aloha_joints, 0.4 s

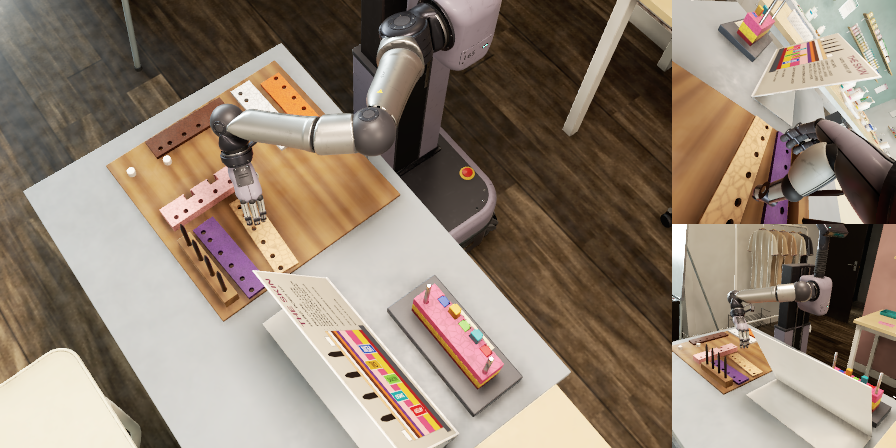R joints 110 44 -94 101 108 -100 -127, 117 -587 117, 0 -1 -100, 95 -32 1, 64, tips 12 1 104, 18 78 105, 4 77 105, -10 78 103. Torso joints 735. Base. Camera 865 -874 1576, -37 24 -90, 58 81 -2
[1.927, 0.775, -1.642, 1.762, 1.879, -1.737, -2.219, 0.79, 0.012, 0.001, 0.104, 0.018, 0.078, 0.105, 0.004, 0.077, 0.105, -0.010, 0.078, 0.103, 0.735, 0.000, 0.000, 0.000]

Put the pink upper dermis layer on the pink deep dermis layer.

[2.043, 1.238, -1.745, 1.233, 1.775, -1.847, -2.397, 0.79, 0.012, 0.001, 0.104, 0.018, 0.078, 0.105, 0.004, 0.077, 0.105, -0.010, 0.078, 0.102, 0.736, 0.000, 0.000, 0.000]
